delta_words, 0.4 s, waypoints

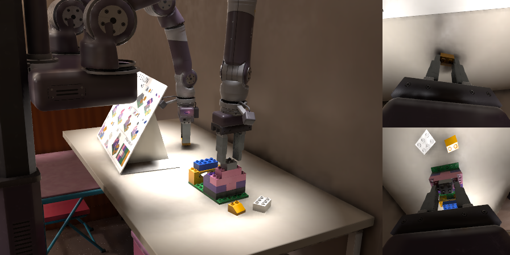R 106 366 1032, -2 100 5, -86 0 -51, 40. L -14 447 1456, 1 100 0, -12 0 99, 30. Base. Camera 481, 0 27 96, 100 -2 0

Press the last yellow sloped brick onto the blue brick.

R right 14 down 34 near 62 tipnear 2 ccw 7 tipright 1 L right 66 up 47 near 121 ccw 10 close 10 B500500500
